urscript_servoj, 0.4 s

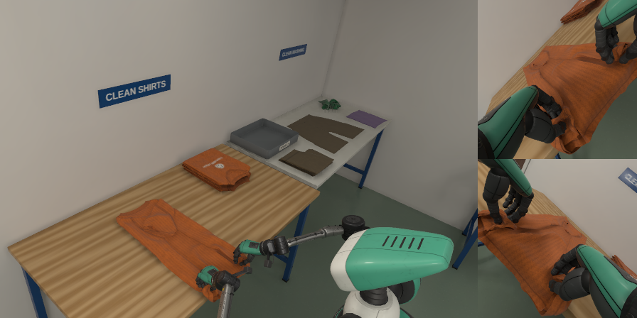R joints 81 49 -85 109 29 -48 61, 598 -88 824, 27 10 -96, 90 32 29, 6, tips 15 35 124, 21 58 125, 4 53 125, -13 51 121, -28 59 110. L joints 79 44 -78 103 40 -57 50, 606 88 824, 14 -4 -99, -94 30 -15, 9, tips 15 -33 124, 21 -56 126, 4 -59 125, -12 -54 122, -28 -56 109. Torso joints 180. Base. Camera 48 806 1964, 49 -70 -51, -77 -62 11
servoj([1.4218, 0.8631, -1.4858, 1.9097, 0.5024, -0.8359, 1.0654]) # right
rq_move(240) # right
set_thumb([0.015, 0.035, 0.124]) # right
set_index([0.021, 0.058, 0.125]) # right
set_middle([0.004, 0.053, 0.125]) # right
set_ring([-0.013, 0.051, 0.121]) # right
set_little([-0.028, 0.059, 0.110]) # right
servoj([1.3866, 0.7704, -1.3591, 1.8022, 0.7067, -0.9893, 0.8717]) # left
rq_move(230) # left
set_thumb([0.015, -0.033, 0.124]) # left
set_index([0.021, -0.056, 0.126]) # left
set_middle([0.004, -0.059, 0.125]) # left
set_ring([-0.012, -0.054, 0.122]) # left
set_little([-0.028, -0.056, 0.109]) # left
set_torso([0.180])
set_base([0.000, 0.000, 0.0000])

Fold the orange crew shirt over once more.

servoj([1.4247, 0.8676, -1.4875, 1.9161, 0.5217, -0.8447, 1.0551]) # right
rq_move(255) # right
set_thumb([0.015, 0.043, 0.125]) # right
set_index([0.021, 0.050, 0.126]) # right
set_middle([0.004, 0.046, 0.126]) # right
set_ring([-0.013, 0.047, 0.122]) # right
set_little([-0.028, 0.049, 0.109]) # right
servoj([1.3753, 0.7839, -1.3574, 1.8234, 0.6862, -0.9815, 0.8879]) # left
rq_move(255) # left
set_thumb([0.015, -0.040, 0.125]) # left
set_index([0.021, -0.048, 0.125]) # left
set_middle([0.004, -0.051, 0.125]) # left
set_ring([-0.012, -0.048, 0.121]) # left
set_little([-0.028, -0.049, 0.109]) # left
